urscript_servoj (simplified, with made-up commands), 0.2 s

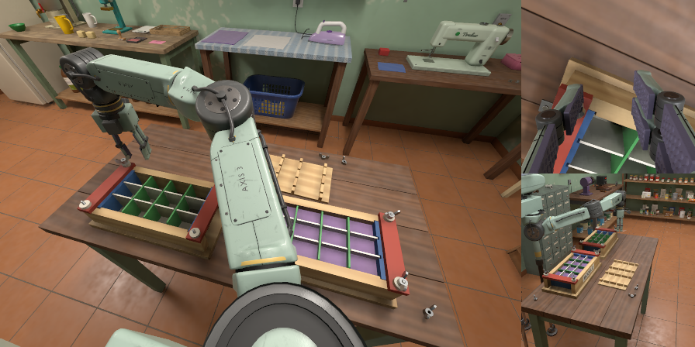R joints -22 108 -97 63 -71 92 61, 594 519 123, 0 0 -100, 41 -91 0, 45. Torso joints 619. Base. Camera 232 22 548, 65 18 -74, 27 -96 0
servoj([-0.3908, 1.8820, -1.6868, 1.1068, -1.2406, 1.6076, 1.0644])
rq_move(160)
set_torso([0.619])
set_base([0.000, 0.000, 0.0000])

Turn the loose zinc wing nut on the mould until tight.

servoj([-0.3258, 1.8937, -1.6619, 1.2222, -1.2365, 1.5972, 1.0116])
set_base([0.000, 0.000, -0.0003])
